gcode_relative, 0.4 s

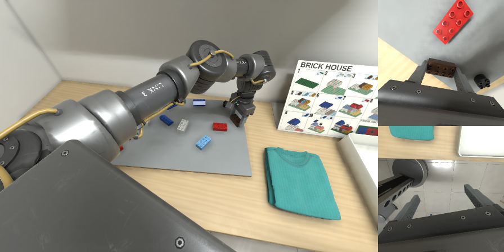R 313 -409 284, 0 0 -100, 61 -79 0, 110. L 661 119 31, 0 0 -100, 56 83 0, 63. Base. Head 32 51. Camera 115 40 606, 53 33 -78, 53 -85 0

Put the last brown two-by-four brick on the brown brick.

T2 G91 G1 X-0.5 Y0.8 Z4.7 A0.0 B0.0 C-0.2 S52.4
